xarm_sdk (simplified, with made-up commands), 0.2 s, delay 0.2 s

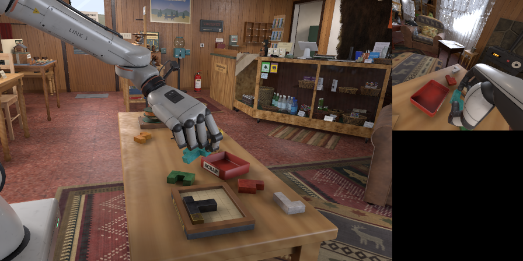R 554 40 80, 33 4 -94, 41 -90 11, 21, tips 24 37 155, 24 95 157, 9 64 89, -14 61 80, -31 59 73. Base. Camera 307 -614 361, 32 90 -31, 95 -32 3
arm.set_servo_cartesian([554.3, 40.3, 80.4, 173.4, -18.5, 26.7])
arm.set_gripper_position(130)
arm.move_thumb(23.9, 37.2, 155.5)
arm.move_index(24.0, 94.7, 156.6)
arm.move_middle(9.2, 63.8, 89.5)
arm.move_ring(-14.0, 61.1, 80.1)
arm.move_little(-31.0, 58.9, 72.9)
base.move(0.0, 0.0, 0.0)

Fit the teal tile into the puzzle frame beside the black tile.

arm.set_servo_cartesian([556.8, -48.0, 78.8, 176.6, -11.2, 10.2])
arm.set_gripper_position(35)
arm.move_thumb(25.9, 57.1, 147.5)
arm.move_index(27.0, 78.1, 149.2)
arm.move_middle(9.2, 63.8, 88.7)
arm.move_ring(-14.1, 61.3, 79.7)
arm.move_little(-30.5, 58.9, 73.0)
base.move(0.1, -0.1, 0.0)
